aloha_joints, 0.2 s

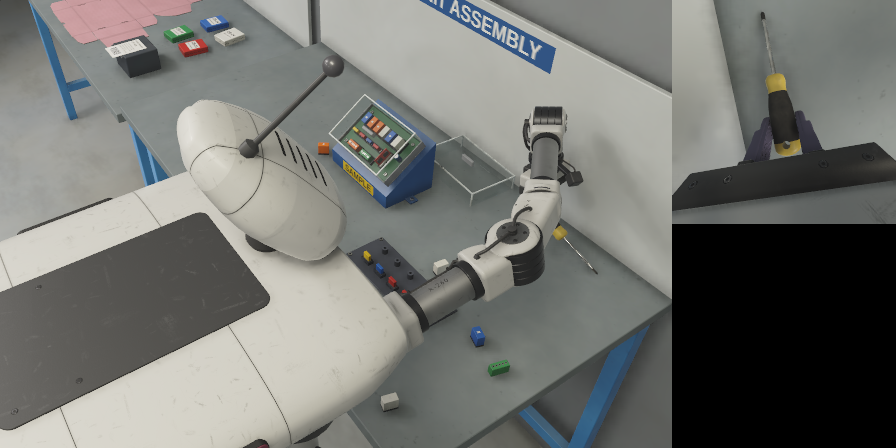R joints 13 103 -96 54 -85 98 124, 888 130 65, 2 -18 -98, -99 -12 0, 32. Torso joints 554. Base. Camera -74 -536 1044, 39 62 -68, 84 -55 -1
[0.219, 1.792, -1.675, 0.949, -1.483, 1.717, 2.159, 0.29, 0.554, 0.000, 0.000, 0.000]

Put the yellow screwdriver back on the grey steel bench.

[0.257, 1.725, -1.642, 0.987, -1.454, 1.633, 2.175, 0.26, 0.554, 0.000, 0.000, 0.000]
